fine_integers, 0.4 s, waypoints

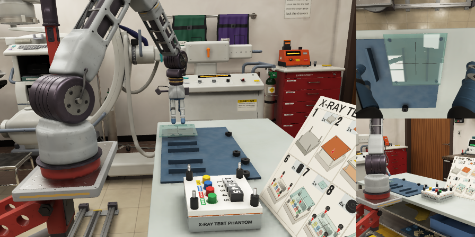R 603 425 79, 0 0 -100, 1 100 0, 126, tips 19 -100 128, 18 102 129, -18 102 129, -18 -102 129. Base. Camera 540 -774 405, 5 96 -26, 100 -6 -3
60261,42501,7949,223,31413,-13,12610,1879,-9976,12755,1842,10221,12903,-1842,10219,12911,-1842,-10235,12898,0,0,0

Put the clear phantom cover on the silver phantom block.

60294,42676,4092,359,31339,64,12593,1879,-9255,13412,1842,9326,13431,-1842,9239,13415,-1842,-9337,13428,1,-20,1
